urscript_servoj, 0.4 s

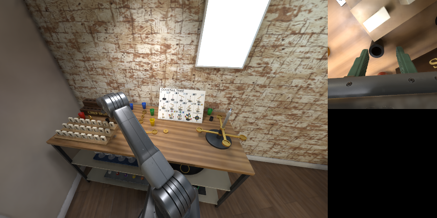R joints -50 69 35 0 76 80, 571 516 847, 0 0 -100, 50 87 0, 50. Torso joints 429. Base. Head 9 36. Camera -81 16 1487, 80 12 -58, 15 -99 0
servoj([-0.8795, 1.2064, 0.6122, 0.0010, 1.3230, 1.3973])
rq_move(138)
set_torso([0.429])
set_base([0.000, 0.000, 0.0000])
set_head([0.1489, 0.6196])

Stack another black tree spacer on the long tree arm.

servoj([-0.8742, 1.1973, 0.6543, 0.0012, 1.2915, 1.3920])
rq_move(154)
